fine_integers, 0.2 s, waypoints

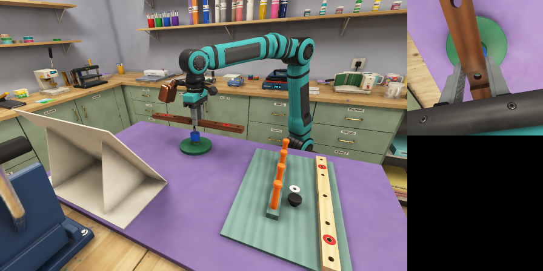R 709 -315 127, 0 0 -100, 99 12 0, 30. Camera 1284 119 440, -72 -51 -47, -56 83 -5
70869,-31495,12742,20818,23503,55,2965

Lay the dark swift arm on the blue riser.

70942,-31496,11686,20815,23502,48,1859
